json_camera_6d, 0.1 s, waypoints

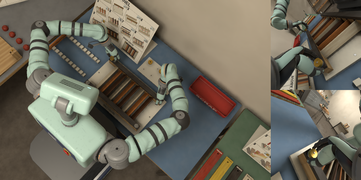R 136 50 1467, -6 32 95, -37 88 -31, 30, tips 15 17 104, 21 60 105, 5 60 105. L -133 -188 1534, -7 31 95, -81 -57 13, 28, tips 14 -19 104, 21 -60 105, 6 -59 105. Base. Camera 2305, 5 -32 -95
{"right": {"position": [0.136, 0.050, 1.467], "rotation": [0.928, 0.367, -0.068, -0.369, 0.875, -0.313], "gripper": 0.030, "thumb": [0.015, 0.017, 0.104], "index": [0.021, 0.060, 0.105], "middle": [0.005, 0.060, 0.105]}, "left": {"position": [-0.133, -0.188, 1.534], "rotation": [-0.583, 0.759, -0.289, -0.810, -0.572, 0.131], "gripper": 0.028, "thumb": [0.014, -0.019, 0.104], "index": [0.021, -0.060, 0.105], "middle": [0.006, -0.059, 0.105]}, "base": [0.000, 0.000, 0.000]}

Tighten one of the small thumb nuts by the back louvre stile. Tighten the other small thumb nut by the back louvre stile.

{"right": {"position": [0.136, 0.050, 1.467], "rotation": [0.889, -0.417, 0.188, 0.455, 0.851, -0.261], "gripper": 0.030, "thumb": [0.013, 0.018, 0.104], "index": [0.020, 0.061, 0.105], "middle": [0.005, 0.059, 0.105]}, "left": {"position": [-0.133, -0.186, 1.534], "rotation": [0.215, 0.930, -0.298, -0.975, 0.186, -0.124], "gripper": 0.029, "thumb": [0.013, -0.018, 0.104], "index": [0.021, -0.060, 0.105], "middle": [0.006, -0.060, 0.106]}, "base": [0.001, 0.001, 0.001]}
